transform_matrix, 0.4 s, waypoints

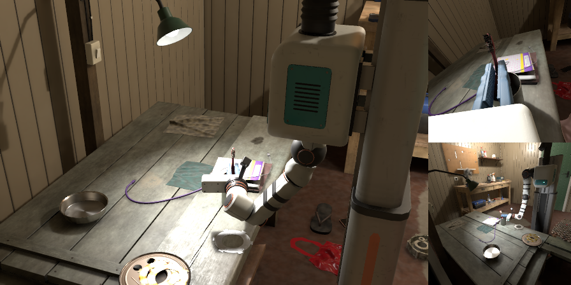R 308 -352 129, 34 -94 1, -94 -34 0, 11. Camera -59 866 851, 30 -84 -45, -94 -34 0
matrix: -0.002 -0.940 0.341 0.308 0.008 -0.341 -0.940 -0.352 1.000 0.001 0.008 0.129; gripper: 0.011

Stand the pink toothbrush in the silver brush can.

matrix: 0.002 -0.940 0.341 0.308 -0.001 -0.341 -0.940 -0.350 1.000 0.002 -0.001 0.119; gripper: 0.037
